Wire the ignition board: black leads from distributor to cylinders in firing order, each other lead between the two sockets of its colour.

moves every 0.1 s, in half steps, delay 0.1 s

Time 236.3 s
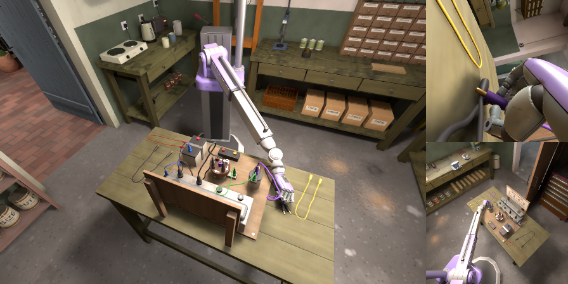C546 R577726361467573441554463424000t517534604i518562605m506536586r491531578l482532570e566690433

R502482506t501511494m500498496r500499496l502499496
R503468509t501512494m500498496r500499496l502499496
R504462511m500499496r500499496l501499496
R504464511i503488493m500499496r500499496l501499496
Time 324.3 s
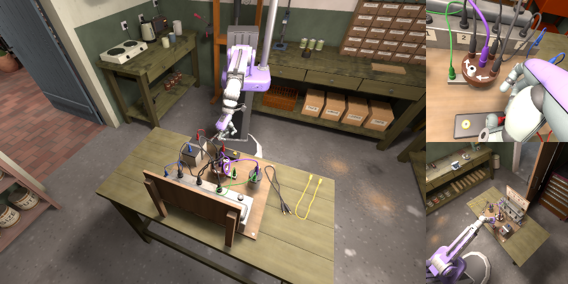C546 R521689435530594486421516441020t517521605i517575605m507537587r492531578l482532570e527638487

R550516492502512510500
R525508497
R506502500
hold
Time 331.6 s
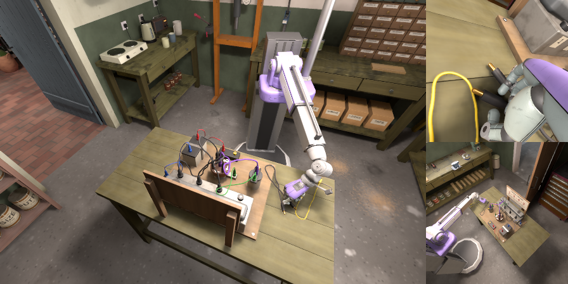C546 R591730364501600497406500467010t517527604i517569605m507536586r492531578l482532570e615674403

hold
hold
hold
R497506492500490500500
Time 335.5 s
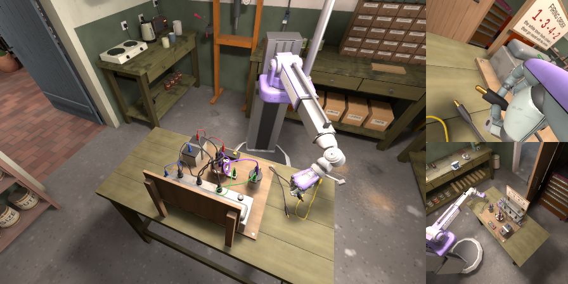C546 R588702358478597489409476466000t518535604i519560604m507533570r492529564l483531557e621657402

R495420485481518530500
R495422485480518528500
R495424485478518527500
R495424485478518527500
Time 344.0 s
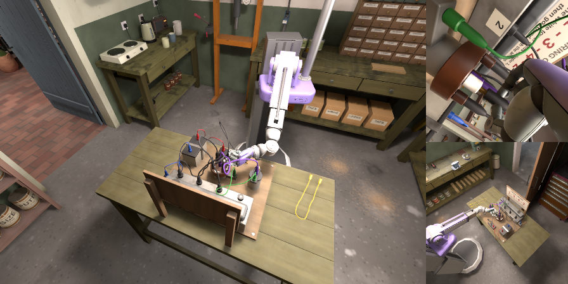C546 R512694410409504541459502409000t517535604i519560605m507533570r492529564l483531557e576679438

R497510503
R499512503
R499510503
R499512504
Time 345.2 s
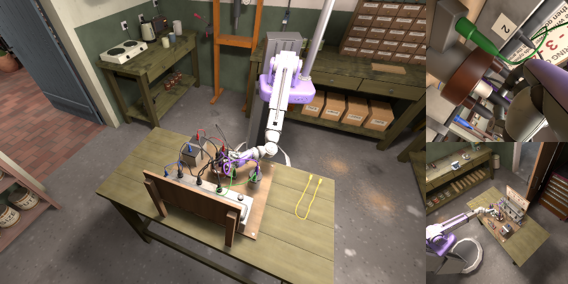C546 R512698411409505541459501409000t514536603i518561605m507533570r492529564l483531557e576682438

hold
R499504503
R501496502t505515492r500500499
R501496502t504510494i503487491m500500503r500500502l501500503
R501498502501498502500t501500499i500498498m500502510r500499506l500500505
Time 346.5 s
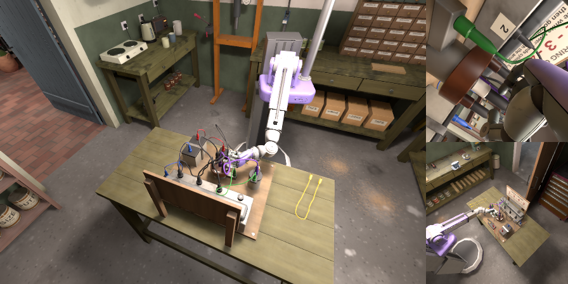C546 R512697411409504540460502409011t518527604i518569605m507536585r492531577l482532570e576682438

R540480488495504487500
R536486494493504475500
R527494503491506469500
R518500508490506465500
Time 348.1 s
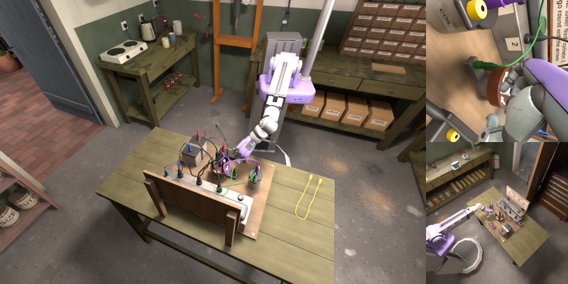C546 R529702418457581540452517414020t517521605i517575605m507537587r492531578l482533570e570652447

R501514515487508464500t500501500i500499500
R501514515488508466500t500504499i500496499m500499499r500500498l501500499
R499514515490508465500t500499500i500499500m499500500r499500500l501500500
R498516513489508464500t500499500
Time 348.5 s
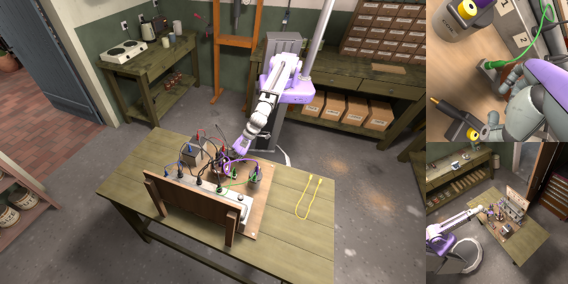C546 R530706421481593533453521414013t517525604i517571605m507536586r492531578l482533570e561650452

R498520513488508466500t501505499i501494498m500499498r500499498l501500499
R496524514489508468500t500501500i500499500m500500501r501500500l500500501
R496534514493506479500t500502499i500498499m500500501l500500501
R495540515497502492500t500498500i500503501r500500501
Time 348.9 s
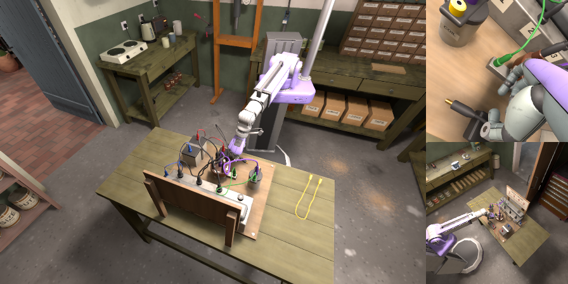C546 R531712424510596525454526415009t517528604i518567604m506536586r492531578l482532570e550654458

R498526511i500502501
R499508504t500499501
hold
hold
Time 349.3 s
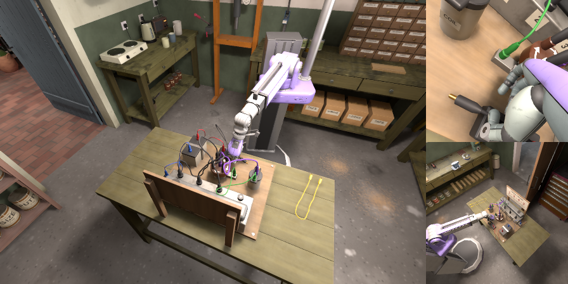C546 R531716425511596524454526415011t517527604i518569605m506536587r491531578l482532570e549657459

R511506502501502504500
R524516502503506508500
R534524505503510509500
R536528506504510511500
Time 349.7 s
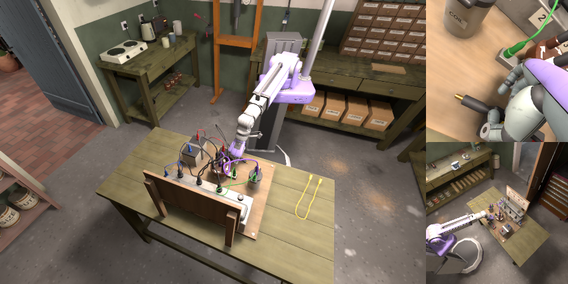C546 R534719426508596525450526417011t517527604i518569605m506536587r491531578l482532570e552658459

R524530508503508509500
R512528509504504505500
R504516505
hold
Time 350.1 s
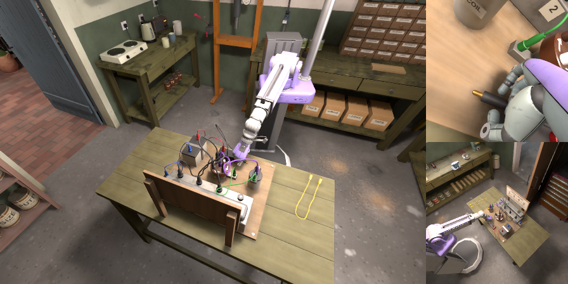C546 R538725427504596527445525420011t517527604i518569605m506536586r492531578l482532570e560663459

hold
Rt500502500i500498500
Rt500505500i500495500
hold
Ri500495499
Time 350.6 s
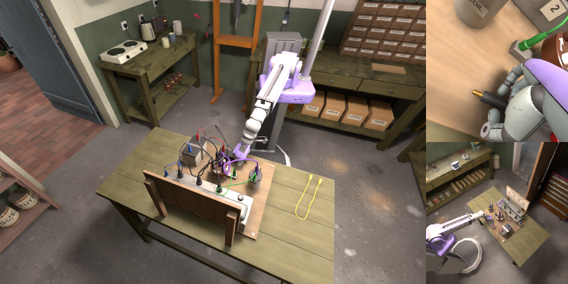C546 R538725427504596528445525420008t517528604i518567605m506536586r492531578l482532570e560664459

Rt500502500i501495499
Ri501495499
Rt500502500i501495499
Rt500501499i500497499r500500499
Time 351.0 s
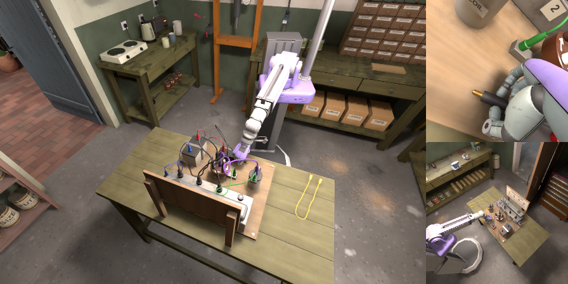C546 R538725427504596528445525420002t517532604i519561605m506536586r492531578l482532570e560664459

Rt501507497i501492496m500499498r500499497l501500498
Rt501512494i502488493m501498496r500499496l502499496
R498498501t502514493i503487491m501498496r500499496
R500484500m500498496r500499496l502499496
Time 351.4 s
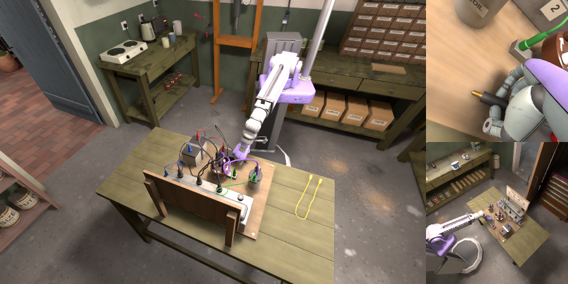C546 R538725427504596528445525420000t517533604i519559604m506535584r492530576l482532568e560664459

R501470497i503487492m500498496r500499496l502500496
R502464495m500499496r500499496l501499496
R502464495m500499496r500499496l501499496
R501478497m500499496r500499496l500499496
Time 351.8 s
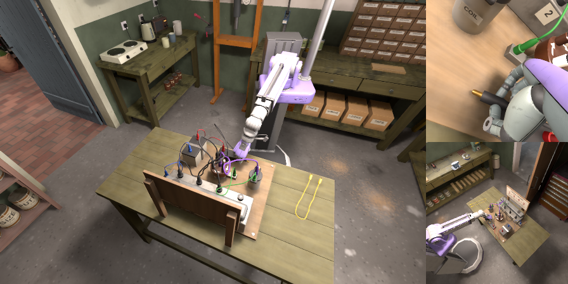C546 R538720427504596528445525420000t518534604i519559604m507532579r492529572l484531563e561660458

Rm500499496r500499496
Rm500499496r500499496l500501498
hold
Rm500500497r500500497l501501499
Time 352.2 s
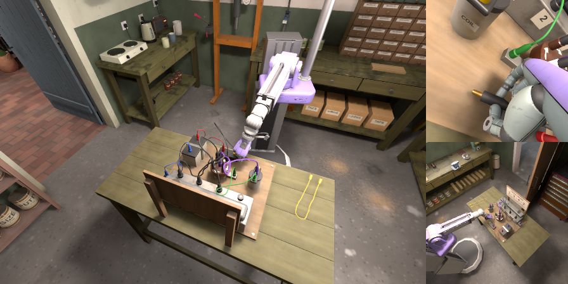C546 R539717426504596528445525420000t518534604i519559604m507531573r492528567l483530558e561658458

hold
R501494502
R504476499501498502500m500501498r500501498
R511456494502496506500
R526436482505488515500
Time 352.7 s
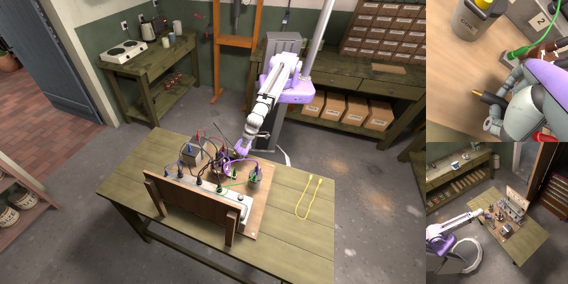C546 R539714426503596528446525420000t518534604i519559604m507532570r492528565l484531557e561656458

R539420473508482523500
R547412466509478526500
R550414461509476524500
R548416451506474521500
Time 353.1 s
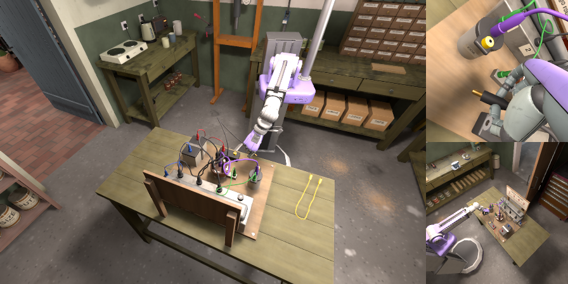C546 R547697420483593532453521414000t518534604i519559604m507532570r492529565l484531557e572644453

R546422443502472516500
R540432433497470510500
R532440423494468506500
R516452414490470508500
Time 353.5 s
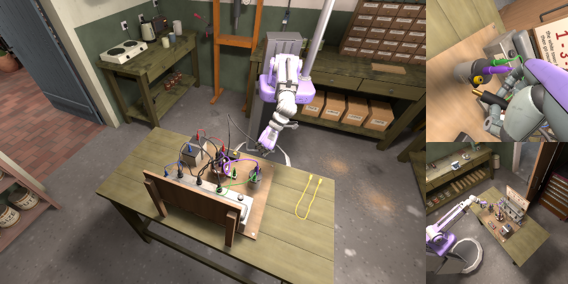C546 R556681406467590527470517406000t518534604i519559604m507532570r492529565l484531557e583633445

R499466409484476510500
R480480407479484514500
R463492407479490518500
R451504416482492526500
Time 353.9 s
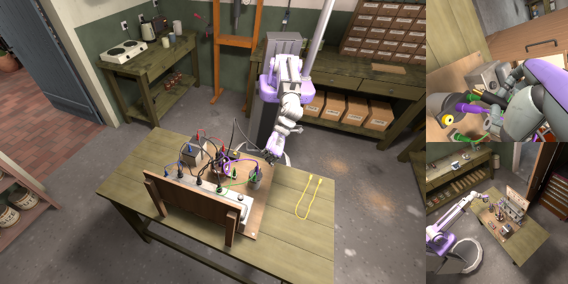C546 R554674385455589511484505401000t518534604i519559604m507532570r492529565l484531557e584629434

R447510428485492531500
R449514442491488533500
R452516455496486536500
R456516465500486536500
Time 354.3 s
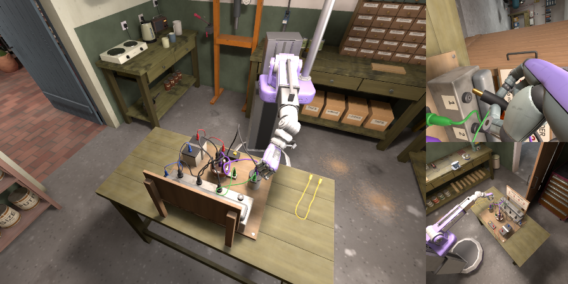C546 R543676370436577500492494400000t519534604i519559604m507532570r492529565l484531557e581636423

R457516469502486535500
R456518473504486535500
R459518474506486534500
R460520476508486533500
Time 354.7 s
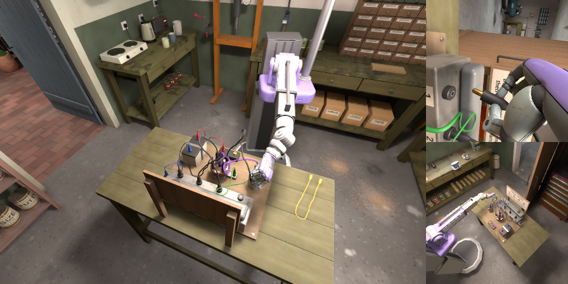C546 R533679362419558495504496400000t519534604i519559604m507532570r492529565l484531557e577646418

R460524478508486529500
R467534486505490520500
R478538493
R489524500
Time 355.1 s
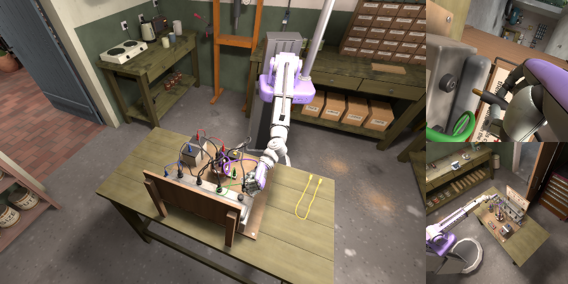C546 R525686358410543490512503401000t519534604i519559604m507532570r492529565l484531557e573656414

R496506501500500500500
Rt499512493i503486491r499500498
hold
hold
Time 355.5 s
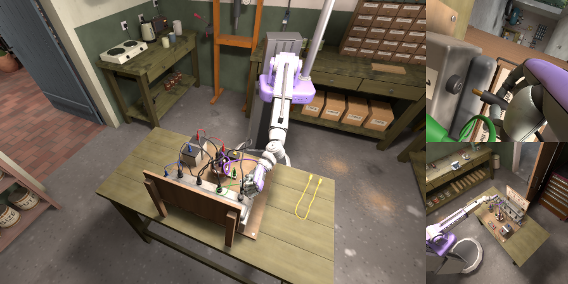C546 R524688357410542490512503401000t518534604i519559604m507532570r492529565l484531557e571659414

hold
hold
hold
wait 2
R499506503500494500500
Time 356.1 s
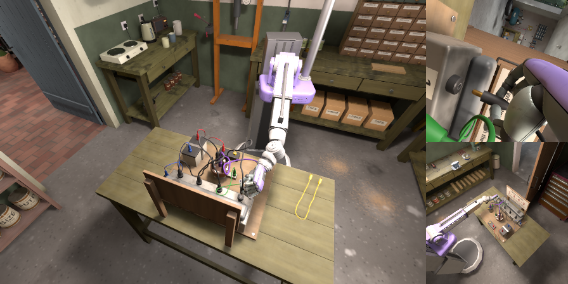C546 R524688357410543490512502401000t518534605i519559604m507532570r492528565l483531557e572659414

R497512503503488501500
R497518503503488501500
R499520503500490500500
R501516502
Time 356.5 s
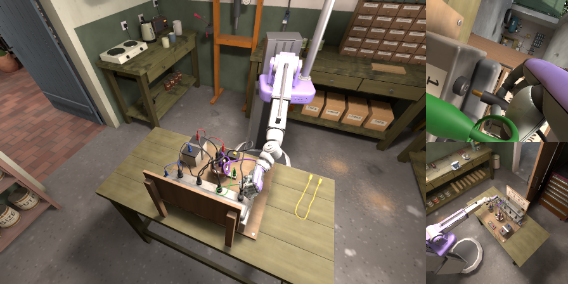C546 R524691357411542484519504402000t518534605i519559604m507532570r492528565l483531557e570661416

R501512502
R500510500t502513492
R498510501
hold
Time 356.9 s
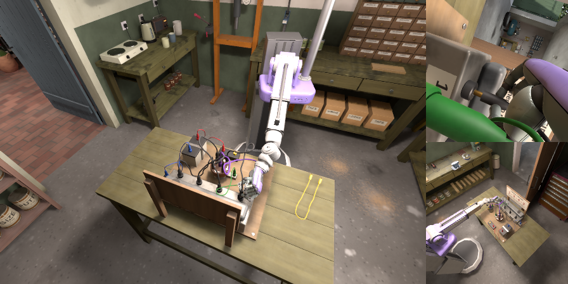C546 R524694357411542482521503402000t518534604i519559604m507532570r492528565l483531557e569664416

hold
R501500502
hold
Rt501515491i503484490
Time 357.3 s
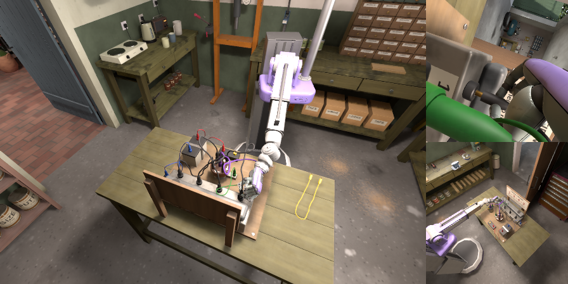C546 R524694357411542482521503402000t518534604i519559604m507532570r492528565l483531557e569664416

R498504501t501517490i503483488
R498508501i504483488
R499512503
R499512503t502517489
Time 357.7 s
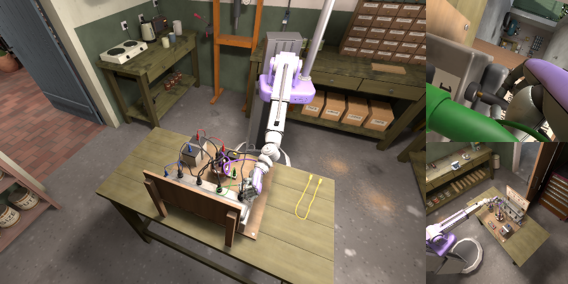C546 R524695357411542482521503402000t517534604i519559604m507532570r492528565l483531557e569665416

R499514503
R497518503
R496520501
R496520501
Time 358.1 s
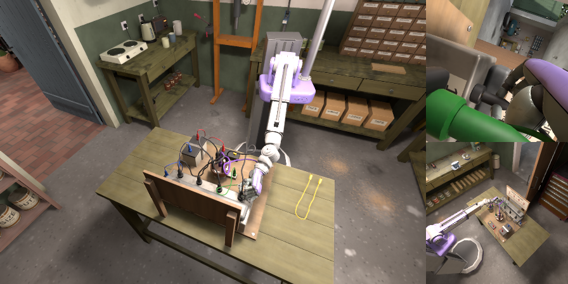C546 R524698357411542482521503402000t517535604i519559604m507532570r492528565l483531557e569667416

R496516501
R496516501
hold
hold
R496504501
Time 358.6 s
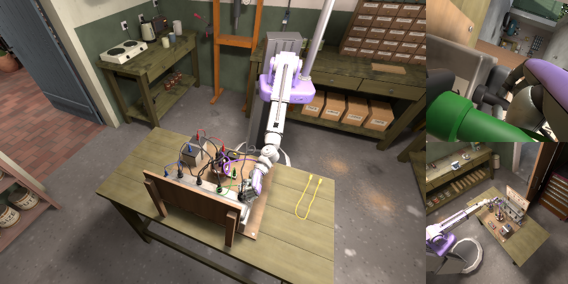C546 R524698357411543482521503402000t515535604i519560604m507532570r492528565l483531557e569668416

R498496501t504516491
R498496501t503511494i503488492m500500503r500501501l500500502
Rt501502498i500499498m500502511r500501506l500500505
R499498503t500495499i499508501m500503511r499502512l500501511
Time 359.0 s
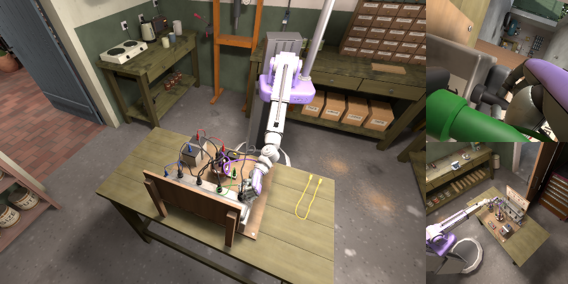C546 R524697357411543483521503402000t517535604i519560604m507532574r492529567l483531559e569667416

Rt499494499i499508501m499503512l500501508
Rt499492500i499508501
Rt500496501i499503501m499501505r500501502l499500502
Rm500501503l499501504
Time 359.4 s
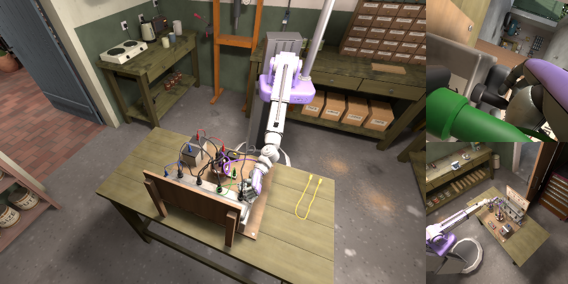C546 R524697357411542482521503402010t517527604i518569605m506535585r491531577l483532566e569667416

R501496502t501498500i500501500
R506490500t500495500i500505499m500501502l500501503
R518478498t499494501i499506500m500501501
R535462496i499504500
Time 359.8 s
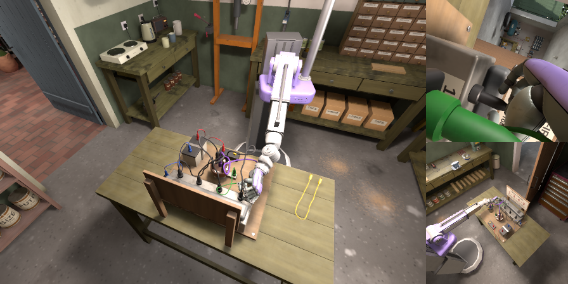C546 R525696357411542482521503402016t517524604i517572605m506536587r491531578l482532570e569666416

R551450494498500501500
R570460505490494497500m500500499
R583482519483488493500
R584506532480482490500
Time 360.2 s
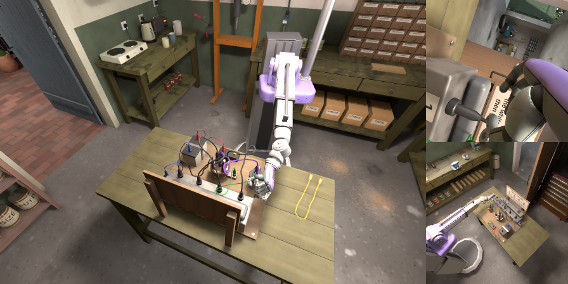C546 R538688357412543478524499403020t516520605i517575605m506537587r491531578l482532570e578660417

R575526539478478487500
R572536540481474481500
R567536538486472479500
R561534535492472477500
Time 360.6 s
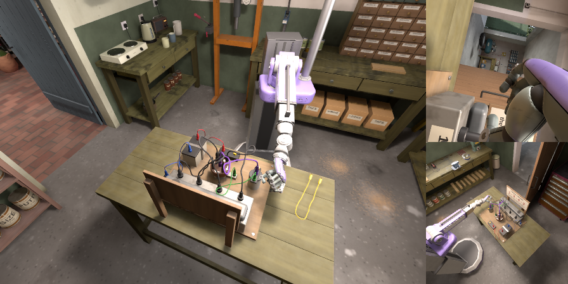C546 R555693364423547457538481410020t516520605i517575605m506537587r491531578l482532570e586665432

R554530532494472479500
R543524525498476482500
R532522518503482484500
R527518516505484485500
